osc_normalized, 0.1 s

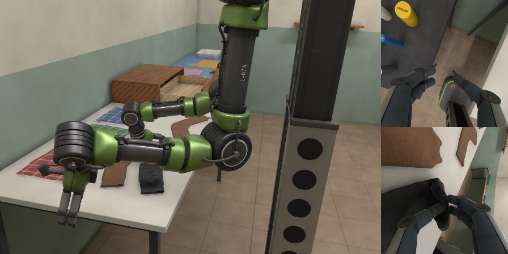R 400 -219 58, -44 -69 -57, -31 -48 82, 1, tips 0 -6 140, 12 12 145, -12 12 145. L 433 373 150, 20 6 -98, 26 -97 0, 34, tips 0 26 145, 12 -25 147, -12 -25 147. Base. Camera 21 938 642, 20 -91 -37, -97 -23 3

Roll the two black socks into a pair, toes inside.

[0.015, 0.025, -0.022, -0.010, 0.006, 0.000, 1.00, 0.000, 0.000, 0.000, 0.000, 0.000, 0.000, 0.000, -0.006, -0.001, 0.000, 0.000, 0.000, 0.000, 0.000, 0.000, 0.46, 0.000, 0.000, 0.000, 0.000, 0.000, 0.000, 0.000, 0.000, 0.000, 0.000, 0.000, 0.000]
